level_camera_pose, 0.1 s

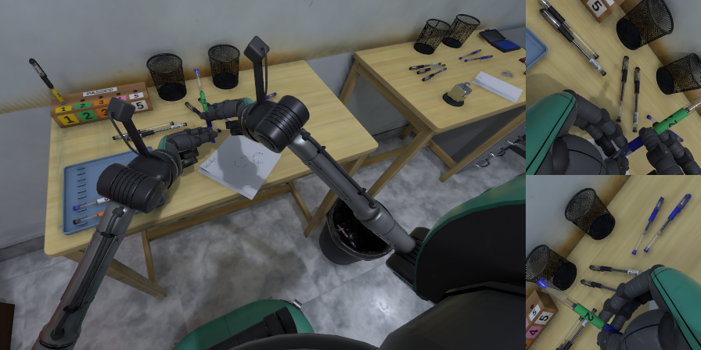R -85 350 384, -87 43 23, 42 42 81, 5, tips 16 36 125, 24 56 125, 6 56 125, -10 43 56, -22 42 51. L -87 383 357, 72 24 65, 66 -54 -53, 5, tips 15 -36 124, 23 -56 125, 6 -56 125, -10 -43 56, -22 -42 51. Base. Head -24 46. Camera 1227, 6 83 56, 100 -8 0
R479588346413543523542542581005t500500500i500500500m500500500r500500500l500500500 L478596339572524565566446447005t500500500i500500500m500500500r500500500l500500500 B500500500 E500500

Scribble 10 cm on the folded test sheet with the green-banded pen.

R479588346413543523542542581000t500502500i499500500m500499500r500499500l501499500 L478596339572524565566446447000t501486495i498508497m500505498r500500499 E500499
